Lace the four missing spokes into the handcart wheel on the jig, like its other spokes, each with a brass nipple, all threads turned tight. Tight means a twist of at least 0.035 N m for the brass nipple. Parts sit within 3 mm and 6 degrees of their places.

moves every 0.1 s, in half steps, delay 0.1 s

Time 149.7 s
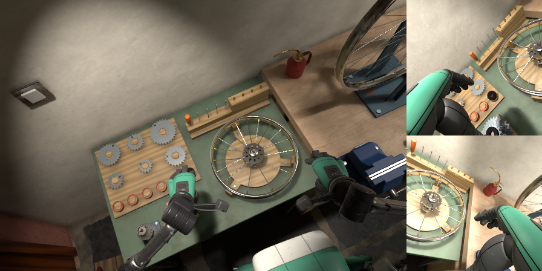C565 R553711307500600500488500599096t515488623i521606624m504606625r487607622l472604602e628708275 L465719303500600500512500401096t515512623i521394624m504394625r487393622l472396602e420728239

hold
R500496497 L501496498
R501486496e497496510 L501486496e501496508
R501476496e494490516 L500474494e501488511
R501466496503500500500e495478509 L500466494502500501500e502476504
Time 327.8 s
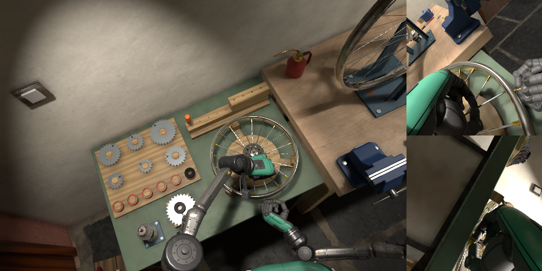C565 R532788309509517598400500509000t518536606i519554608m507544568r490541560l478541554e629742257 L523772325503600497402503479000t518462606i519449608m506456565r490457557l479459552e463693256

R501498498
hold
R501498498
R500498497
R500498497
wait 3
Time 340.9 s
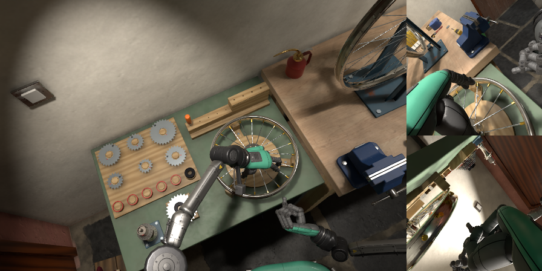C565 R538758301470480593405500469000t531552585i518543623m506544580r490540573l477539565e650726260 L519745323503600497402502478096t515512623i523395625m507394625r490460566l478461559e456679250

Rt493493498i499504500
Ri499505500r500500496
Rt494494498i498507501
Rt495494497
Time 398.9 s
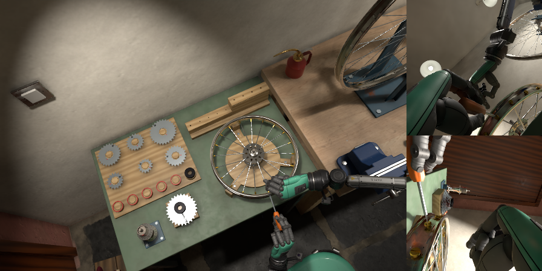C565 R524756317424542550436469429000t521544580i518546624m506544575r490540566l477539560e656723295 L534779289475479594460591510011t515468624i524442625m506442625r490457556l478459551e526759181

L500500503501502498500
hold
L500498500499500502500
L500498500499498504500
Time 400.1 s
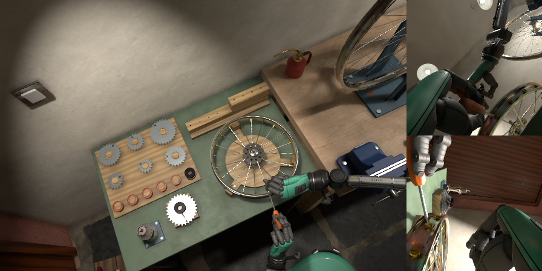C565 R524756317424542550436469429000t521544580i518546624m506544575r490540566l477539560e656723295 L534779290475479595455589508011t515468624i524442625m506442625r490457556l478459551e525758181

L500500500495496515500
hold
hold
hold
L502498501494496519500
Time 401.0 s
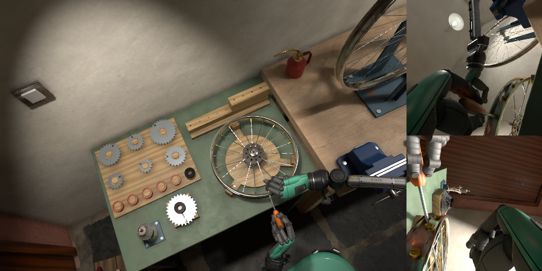C565 R524756317424542550436469429000t521544580i518546624m506544575r490540566l477539560e656723295 L534779290473480594426567493011t515468624i524442625m506442625r490457556l478459551e517756174

L500498500473480590500
L500500500473482590500
L500500500473482590500
L498500499471482589500
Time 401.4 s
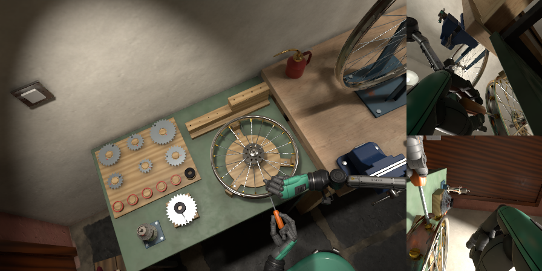C565 R524756317424542550436469429000t521544580i518546624m506544575r490540566l477539560e656723295 L534778290471480594404513474011t515468624i524442625m506442625r490457556l478459551e511752162

L498500499471482589500
L500500500471482589500
L500500500471480589500
L498500499471480589500e535520514
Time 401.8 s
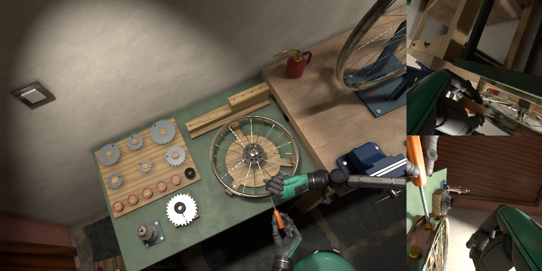C565 R524756317424542550436469429000t521544580i518546624m506544575r490540566l477539560e656723295 L534778290472480594429438466011t515468624i524442625m506442625r490457556l478459551e512752158

L498500499471480589500
L500500500471480589500
L500500500473480590500
L501500498471480589500
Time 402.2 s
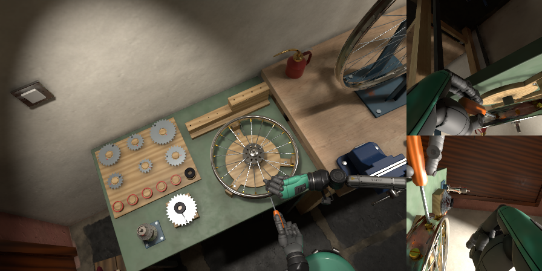C565 R524756317424542550436469429000t521544580i518546624m506544575r490540566l477539560e656723295 L534778290472481594490403477011t515468624i524442625m506442625r490457556l478459551e520757162

L503500500474480586500
L503500500480484570500
L503502500485488548500
L504502495
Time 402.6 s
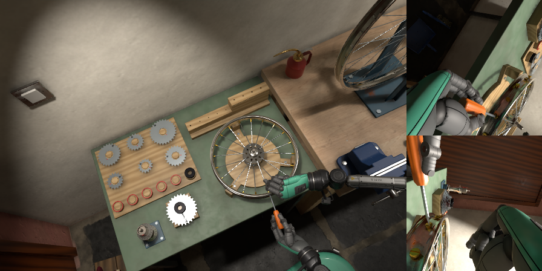C565 R524756317424542550436469429000t521544580i518546624m506544575r490540566l477539560e656723295 L534777290472481594546411495011t515468624i524442625m506442625r490457556l478459551e527760171

L503502490501500498500
L502504489503502490500
L502504491503502487500
L502502494505504478500
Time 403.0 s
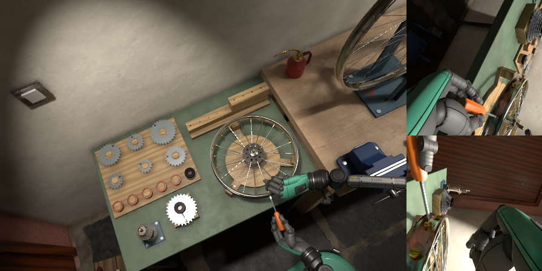C565 R524756317424542550436469429000t521544580i518546624m506544575r490540566l477539560e656723295 L534778288471481594556417500011t515468624i524442625m506442625r490457556l478459551e528760171

L501502498510508467500
L500502500518512442500e480492465
L498502499526518417500
L500500497528520406500
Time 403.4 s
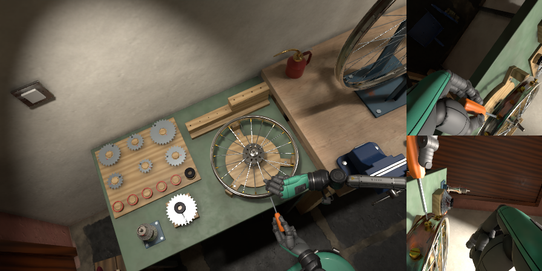C565 R524756317424542550436469429000t521544580i518546624m506544575r490540566l477539560e656723295 L535779288471481594538408493011t515468624i524442625m506442625r490457556l478459551e525759167

L500498500528522403500
L500498500531522403500
L500500500531522403500
L500502500530522404500
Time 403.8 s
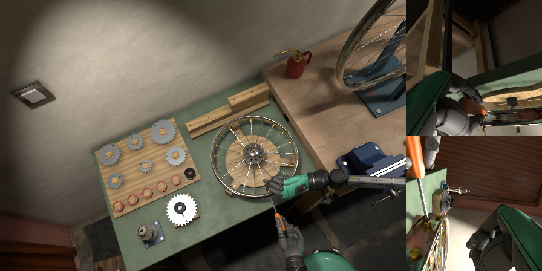C565 R524756317424542550436469429000t521544580i518546624m506544575r490540566l477539560e656723295 L534779288471481594468410472011t515468624i524442625m506442625r490457556l478459551e516754157

L499500502530522404500
L499500502530520404500
L499500502531520403500
L500500500531520403500e503510539
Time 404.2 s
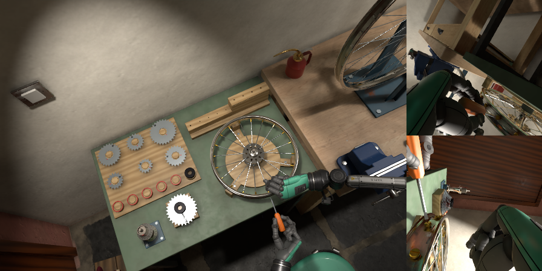C565 R524756317424542550436469429000t521544580i518546624m506544575r490540566l477539560e656723295 L535779288471482594410471467011t515468624i524442625m506442625r490457556l478459551e512752156

L500498500531520405500
L500498500531522405500
L500500500531524405500
L497498500531524405500
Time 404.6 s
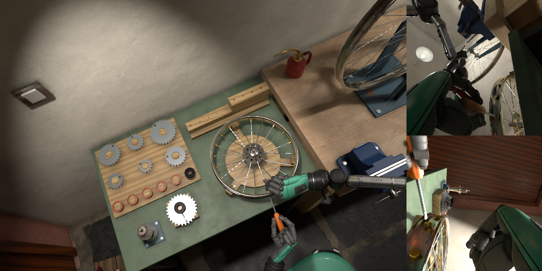C565 R524756317424542550436470429000t521544580i518546624m506544575r490540566l477539560e656723295 L535779288472481594413546484011t515468624i524442625m506442625r490457556l478459551e515755166

L500498500529522411500
L502498501519516438500
L503498503510508469500
L502498501505502488500
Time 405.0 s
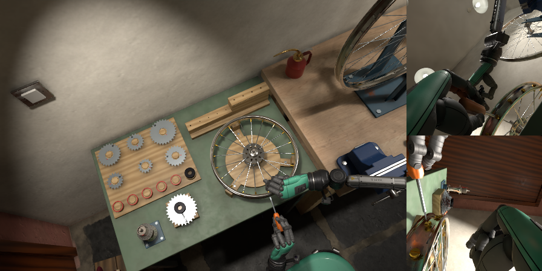C565 R524756317424542550436469429000t521544580i518546624m506544575r490540566l477539560e656723295 L534779288475479595455589508011t515468624i524442625m506442625r490457556l478459551e525759179

hold
hold
hold
L497498503500502494500
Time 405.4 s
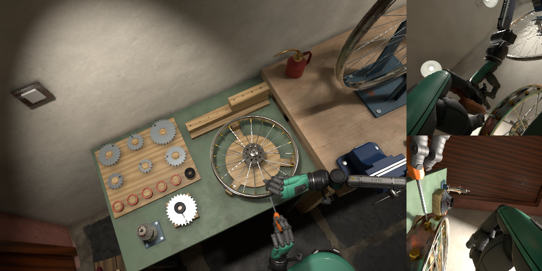C565 R524756317424542550436469429000t521544580i518546624m506544575r490540566l477539560e656723295 L534779288475478594460591510011t515468624i524442625m506442625r490457556l478459551e526759181

L498498506501502490500
L498498506501502493500
hold
hold
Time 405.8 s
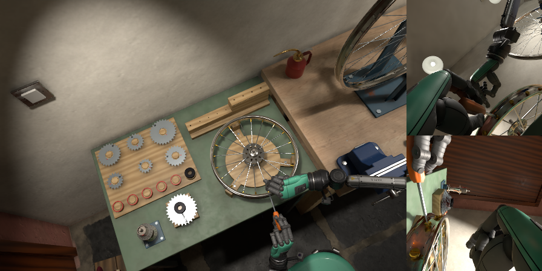C565 R524756317424542550436469429000t521544580i518546624m506544575r490540566l477539560e656723295 L534779289475479595465593511011t515468624i524442625m506442625r490457556l478459551e527759182

hold
L501500498500498503500
L501500498500498506500
hold
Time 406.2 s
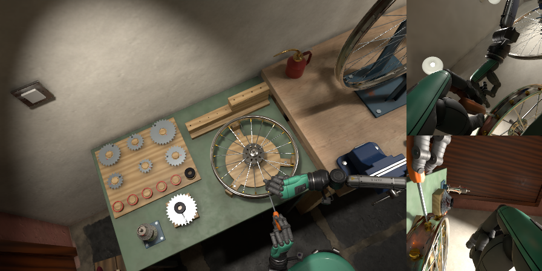C565 R524756317424542550436469429000t521544580i518546624m506544575r490540566l477539560e656723295 L534779289475479595464592511011t515468624i524442625m506442625r490457556l478459551e527759182

L500498500
L499498502501500498500
L499500502500500497500
L502498501499500502500
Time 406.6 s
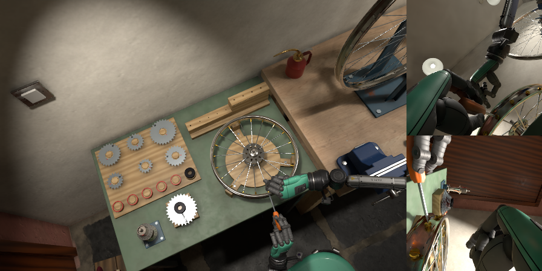C565 R524756317424542550436469429000t521544580i518546624m506544575r490540566l477539560e656723295 L534779289475478594463592511011t515468624i524442625m506442625r490457556l478459551e527759182

L500498500499500504500
L500498500500500500500
L500500500501500496500t502479492i498511496
L502500501
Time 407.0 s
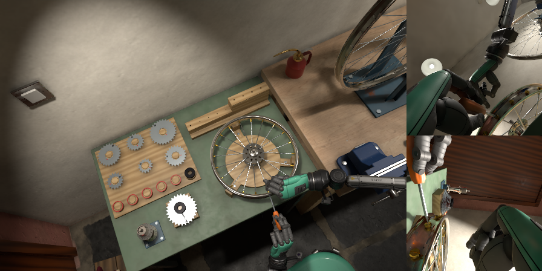C565 R524756317424542550436469429000t521544580i518546624m506544575r490540566l477539560e656723295 L534779289475479594463592511011t515468624i524442625m506442625r490457556l478459551e527759182

L500498503500500503500
L497498503498498509500
L499500502497498513500
L500500500496496517500
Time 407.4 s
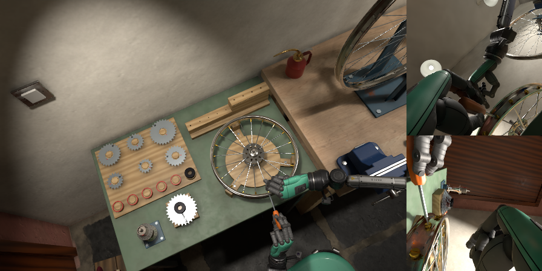C565 R524756317424542550436469429000t521544580i518546624m506544575r490540566l477539560e656723295 L534779290475479594460591510011t515468624i524442625m506442625r490457556l478459551e526759182

L499498502495496522500
L498498499495498515500
L500498500
hold
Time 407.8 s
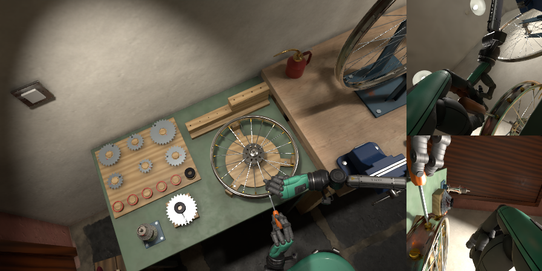C565 R524756317424542550436469429000t521544580i518546624m506544575r490540566l477539560e656723295 L533778290475479595449586506011t515468624i524442625m506442625r490457556l478459551e524758180

hold
L500500500
hold
L500500500499498504500
L500498500494494519500
L500498500489490538500
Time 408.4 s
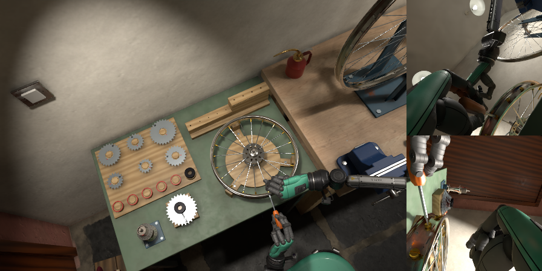C565 R524756317424542550436469429000t521544580i518546624m506544575r490540566l477539560e656723295 L534779290475479595448585506011t515468624i524442625m506442625r490457556l478459551e524758180

L502498501481484562500e457486455
L504498501475478581500
L503498500474478588500
L500498500473480590500
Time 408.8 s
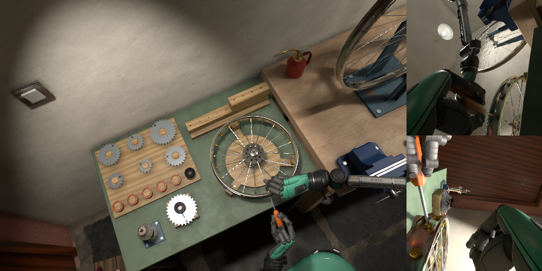C565 R524756317424542550436469429000t521544580i518546624m506544575r490540566l477539560e656723295 L534778290473480594418555488011t515468624i524442625m506442625r490457556l478459551e516756170

L500500500471480592500
L500500500471482592500
L498500499473482590500
L498498499473482590500
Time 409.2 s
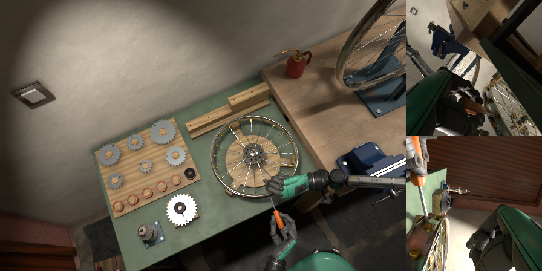C565 R524756317424542550436469429000t521544580i518546624m506544575r490540566l477539560e656723295 L534778290472480594406487469011t515468624i524442625m506442625r490457556l478459551e511752160

L498500499471480589500
L500500497471480589500e516510506
L501500498471480589500
L500500500471480592500
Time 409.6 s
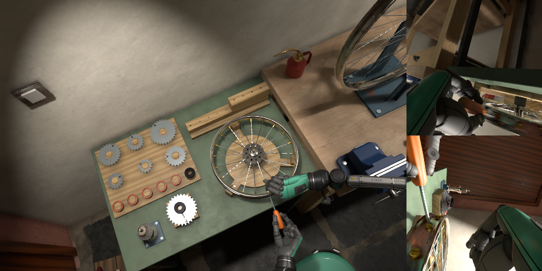C565 R524756317424542550436469429000t521544580i518546624m506544575r490540566l477539560e656723295 L534778290472480594441426467011t515468624i524442625m506442625r490457556l478459551e512752158

L498498499473480590500
L500500500471480589500
L502500501471480589500e549522547
L502500501473480587500
